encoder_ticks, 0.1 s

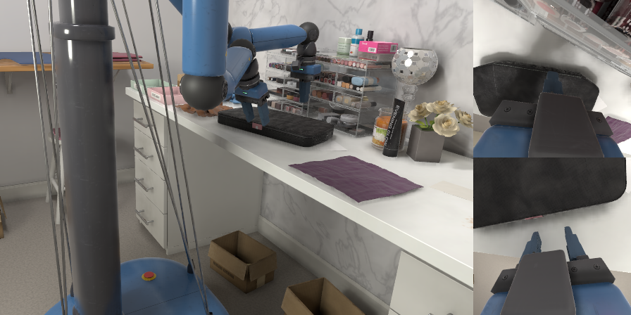R joints -43 -7 113 -11 -83 26, 396 24 820, 41 12 -91, 29 -96 0, 50. L joints -11 36 62 -3 -93 28, 656 112 852, 10 3 -99, 28 -96 0, 0. Torso joints 672. Base. Camera -348 -1014 1126, 52 79 -32, 85 -53 6
1557,1967,3335,1923,1100,2340,50,1918,2461,2754,2015,987,2362,0,672,0,0,2048

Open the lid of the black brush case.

1557,1967,3335,1923,1100,2340,50,1918,2462,2754,2016,987,2361,4,672,0,1,2048
